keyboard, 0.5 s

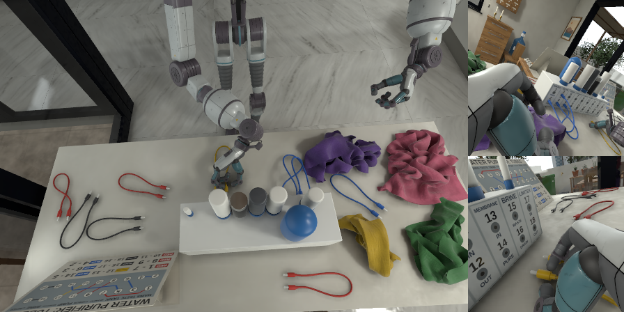R -72 964 317, 4 70 -71, -97 -16 -20, 12, tips 24 36 133, 26 82 135, 9 55 93. L 496 780 602, -89 43 -14, -6 19 98, 12, tips 24 -35 134, 26 -81 136, 9 -54 93. Base. Camera 970, -5 90 43, 100 5 0

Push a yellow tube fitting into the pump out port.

R> d10 f6 w3 i2 q4 l7 L> x1
